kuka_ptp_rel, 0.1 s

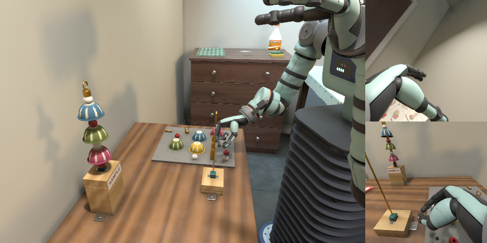R joints 21 11 -39 117 8 -85 124, 478 -3 84, 41 63 -66, 84 -55 0, 0, tips 13 31 102, 14 47 103, 6 37 61. L joints 44 18 18 131 19 -81 105, 546 315 475, 94 -35 1, -33 -88 -34, 81, tips 13 10 103, 18 -89 104, 3 -90 105. Torso joints 234. Base. Camera 690 601 483, -13 -88 -45, -99 16 -1

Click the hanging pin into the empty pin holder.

R: PTP_REL {A1 3.59, A2 -1.00, A3 -2.04, A4 -4.55, A5 -0.40, A6 0.40, A7 3.14}
R: GRIP(2.3)
R: SET_thumb({thumb_x -0.7, thumb_y -11.9, thumb_z 3.9})
R: SET_index({index_x -1.2, index_y 11.8, index_z 3.8})
R: SET_middle({middle_x 0.0, middle_y -0.2, middle_z 1.2})
L: PTP_REL {A1 -0.15, A2 -0.02, A3 -0.01, A4 0.02, A5 -0.05, A6 0.13, A7 -0.01}
